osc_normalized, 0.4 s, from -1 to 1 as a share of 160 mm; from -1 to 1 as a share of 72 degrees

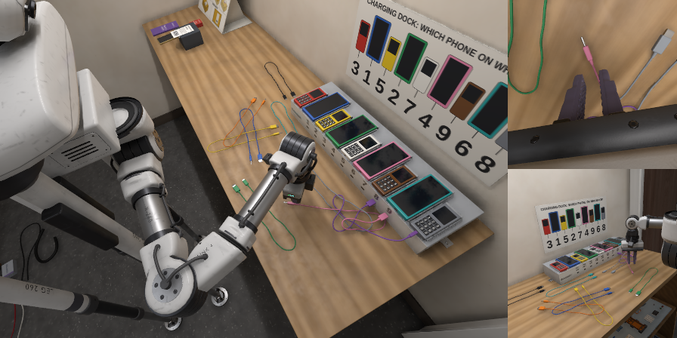R 573 -220 62, 1 0 -100, 73 69 1, 19. Base. Camera 383 -518 737, 15 55 -82, 89 -44 -13

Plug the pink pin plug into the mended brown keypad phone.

[-0.057, 0.053, -0.103, 0.004, 0.002, 0.068, 0.66, 0.000, 0.000, 0.000]
